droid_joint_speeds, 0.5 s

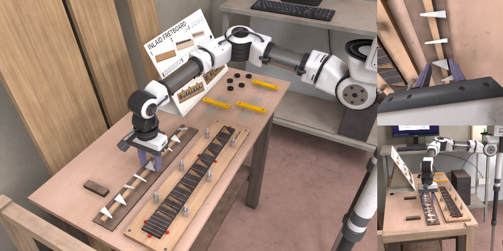R joints 2 98 -103 83 -80 79 -16, 698 366 32, 0 0 -100, 100 9 0, 43. Torso joints 618. Base. Camera 175 887 753, 46 -64 -62, -82 -57 -2

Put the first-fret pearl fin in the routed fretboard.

[0.00, -0.01, -0.01, 0.00, -0.01, -0.01, 0.00, 0.72, 0.000, 0.000, 0.000, 0.000]
